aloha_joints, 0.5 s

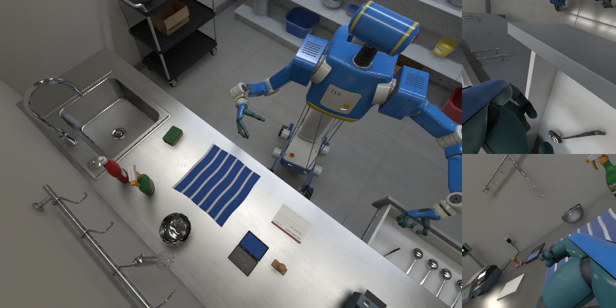R joints -11 25 36 125 96 -65 42, 443 -313 1040, 28 95 -11, 96 -29 -1, 96, tips 15 -12 123, 21 106 124, 4 106 125. L joints -1 72 4 90 101 -61 -126, 543 509 889, 73 19 -66, 7 93 35, 25, tips 16 -19 107, 16 -75 108, 7 -44 74. Torso joints 575. Base. Camera 1007 -168 1951, -38 -18 -90, -44 90 1
[-0.010, 1.253, 0.069, 1.573, 1.761, -1.060, -2.198, 0.26, 0.016, -0.019, 0.107, 0.016, -0.075, 0.108, 0.007, -0.044, 0.074, -0.187, 0.443, 0.634, 2.186, 1.670, -1.128, 0.729, 1.00, 0.015, -0.012, 0.123, 0.021, 0.106, 0.124, 0.004, 0.106, 0.125, 0.575, 0.000, 0.000, 0.000]

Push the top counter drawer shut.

[-0.398, 1.154, 0.378, 1.774, 1.858, -0.878, -2.023, 0.26, 0.016, -0.019, 0.106, 0.016, -0.075, 0.108, 0.007, -0.044, 0.073, -0.185, 0.444, 0.633, 2.186, 1.668, -1.128, 0.731, 1.00, 0.015, -0.012, 0.123, 0.021, 0.106, 0.124, 0.004, 0.106, 0.125, 0.574, 0.000, 0.000, 0.000]
